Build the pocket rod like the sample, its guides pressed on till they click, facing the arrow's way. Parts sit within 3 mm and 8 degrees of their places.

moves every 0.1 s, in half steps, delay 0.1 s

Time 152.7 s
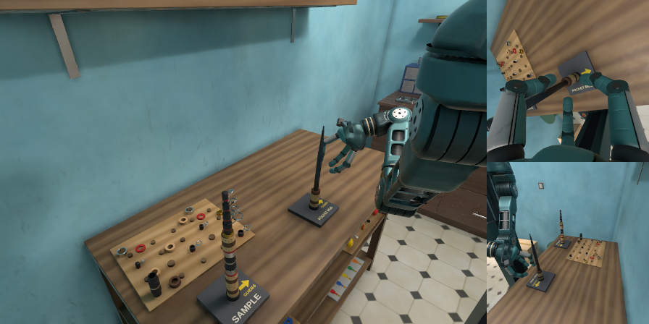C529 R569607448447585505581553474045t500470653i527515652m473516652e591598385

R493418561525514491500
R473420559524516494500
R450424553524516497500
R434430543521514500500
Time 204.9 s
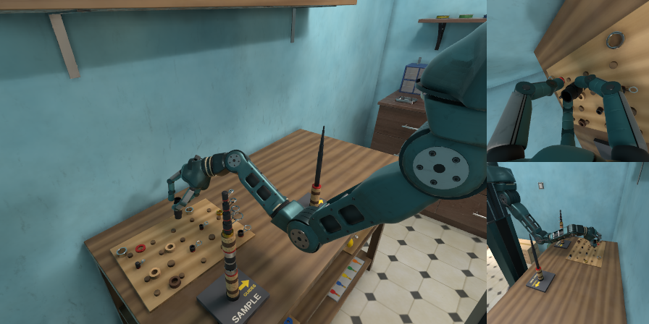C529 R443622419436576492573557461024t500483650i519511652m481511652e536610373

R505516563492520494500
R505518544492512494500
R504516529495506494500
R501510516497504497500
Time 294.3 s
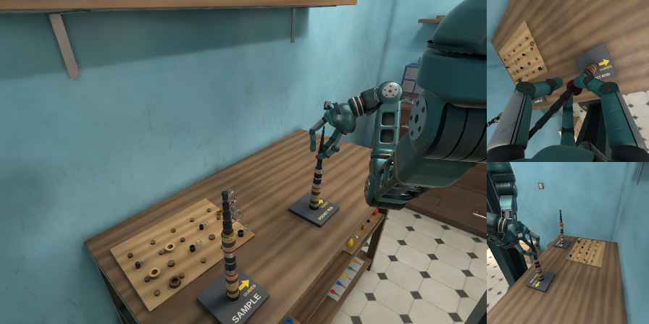C529 R556592437454589501586545476023t500481652i517510653m482510653e586596388

R499512499i469482478
R500510500m532482476
R501510499i469482477
R501510499
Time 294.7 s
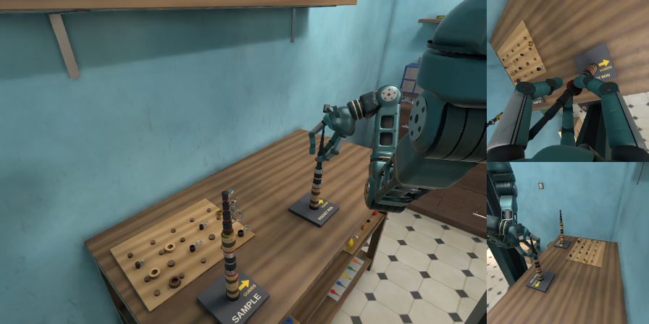C529 R556594437454589501586545476023t500481652i517510653m482510653e585597387

R499512499
R499512499497500500500
R500510500i468482476
R501510499
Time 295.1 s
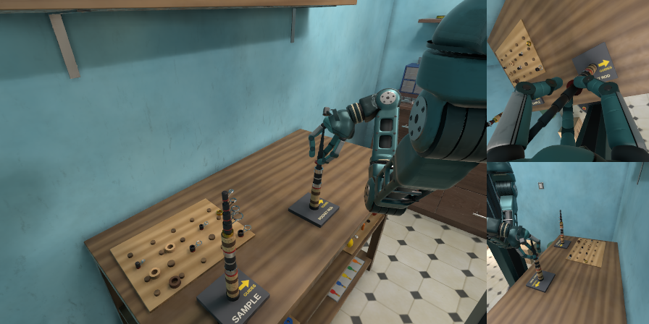C529 R556596437454589500586545476023t500481652i517510653m482510653e585598386

R500512497
R500512497
R500512497
R500510497
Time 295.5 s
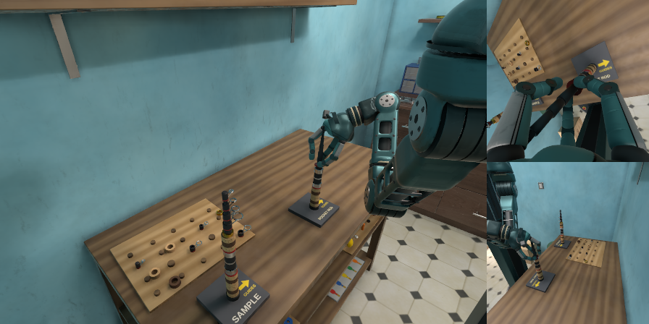C529 R556599437454589500586545475023t500481652i517510653m482510653e585599384

R500510497
R500508497
hold
hold
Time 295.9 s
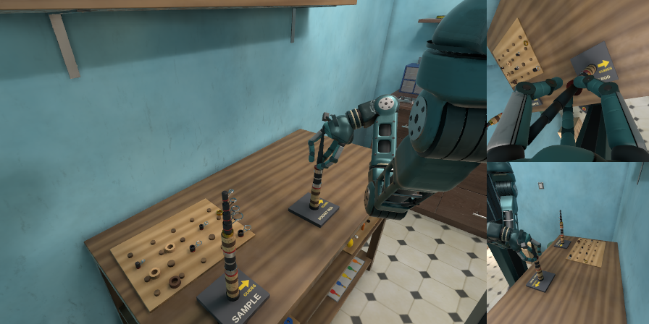C529 R556601437454589500586545476023t500481652i517510653m482510653e585599384

Rt500496501i471483478m529483478
R500502497t500489500i477487480m524486480
Rt500485500i480489483m520488483
R501500499t500487499i482490484m518490484
R508494503t500494499i483490486m516491486
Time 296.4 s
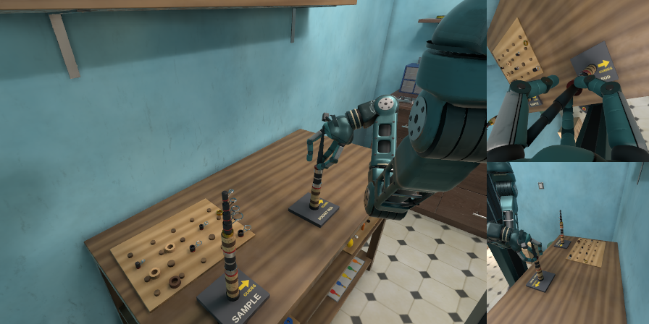C529 R555601437454589500586545475032t500469653i519511651m482510651e584599384

R521490508t500501500i484491488m515491488
R537490518t500504501i486492490m514492490
R549492528500502500500i489493493
R559496536497508503500t500502500i511506507m505497497
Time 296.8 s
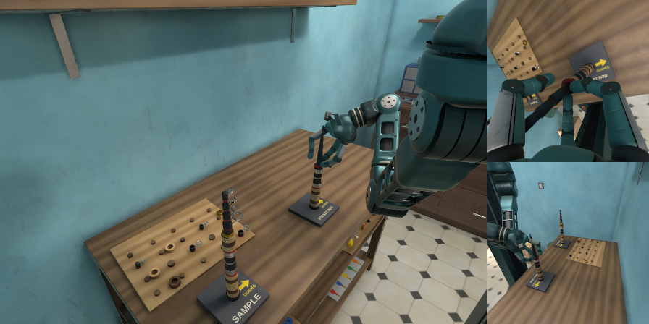C529 R559600439454589499586544475021t500467652i508504642m486508646e587598385

R563500532491512502500i518511512m488507508
R564502518494516503500i518510510m483510510
R562504500503520500500m484509509
R555506480513522496500
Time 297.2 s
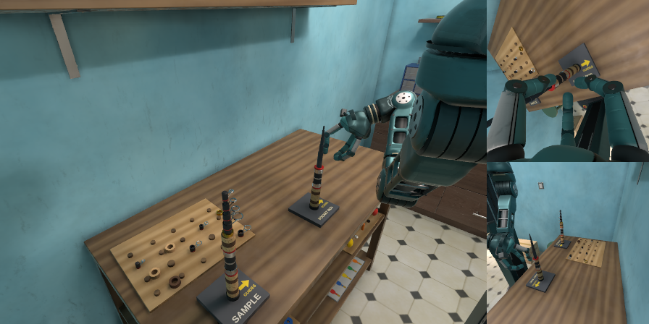C529 R572600445452588499583545467033t500470652i521512651m483510648e594593388

R542508463520520493500
R520510447525520491500i501501500m498501500
R500510438527520492500
R477510427527516492500
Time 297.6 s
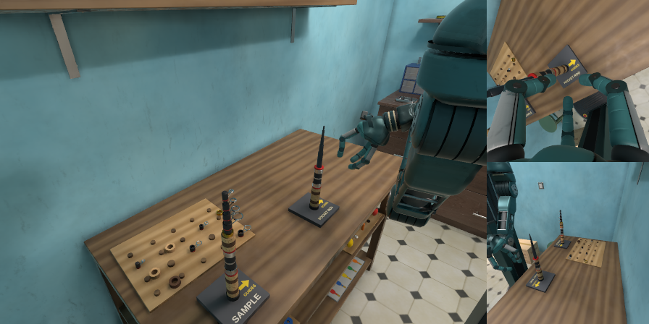C529 R582601438457588519579547460043t500470652i526515652m474515653e595601376

R456510421526514493500
R435514422520508498500
R420516426514500504500
R411516437508494506500
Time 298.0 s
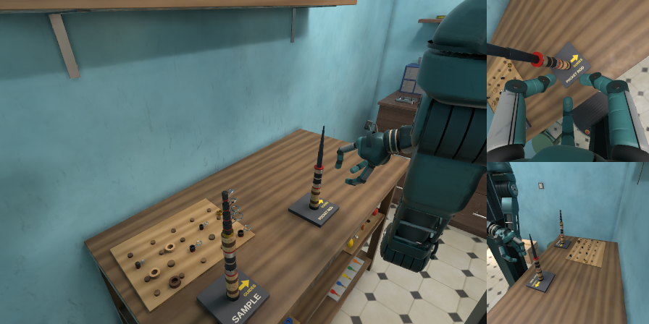C529 R571604421464584541576552462044t500470652i526515652m474515652e580614349

R406516447504488507500
R403516452500480508500
R400516458498474510500
R398516465498470510500
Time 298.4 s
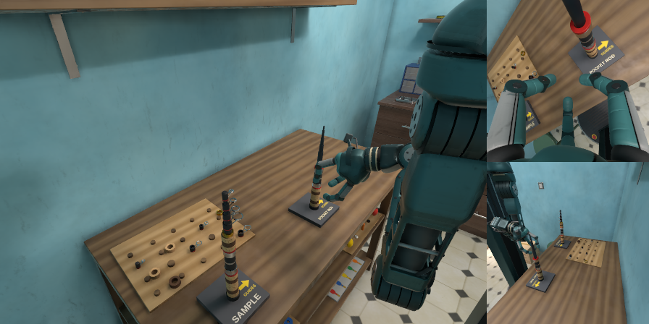C529 R553607410457581540577556470044t500470652i526515652m474515652e572615337

R398516471497468508500
R397516475498466507500
R395516482500464508500
R393518486498464507500
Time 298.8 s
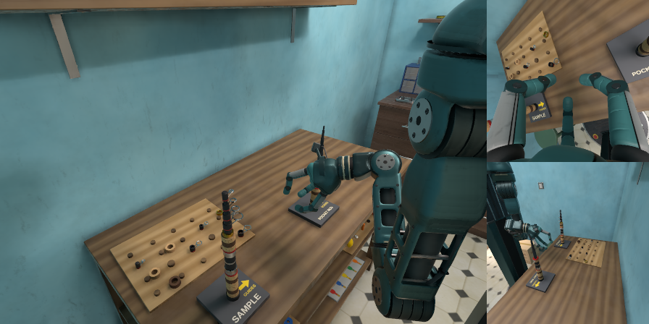C529 R530611403445579527579560487044t500470652i526515652m474515652e572615332

R392518487500466506500
R390518491500468506500
R391518496497472506500
R391520499496476504500
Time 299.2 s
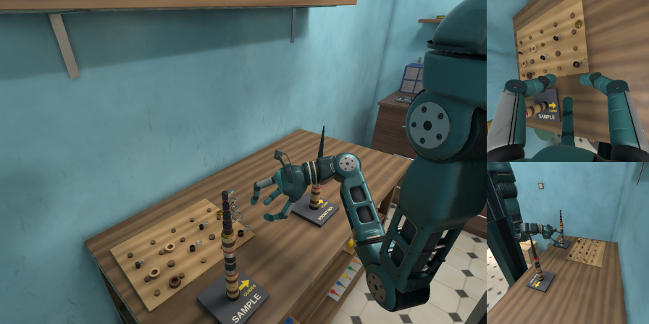C529 R507615399437577512578563507044t500470652i526515652m474515652e571615339

R390520500497478503500
R389522503497480503500
R389524503496484501500
R391526504494486497500
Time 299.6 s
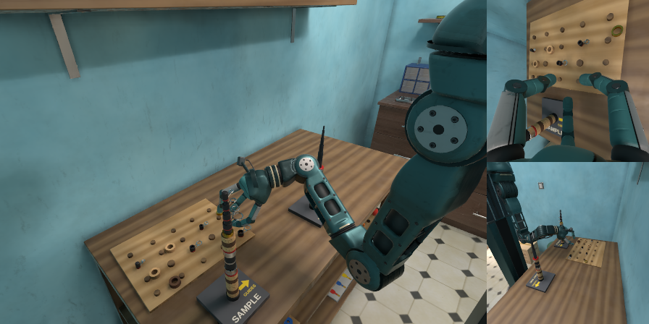C529 R483619398435576498575564518044t500470652i526515652m474515652e564613350

R391528504493488495500
R394530501490488492500
R401534500491490490500
R415532498488490487500
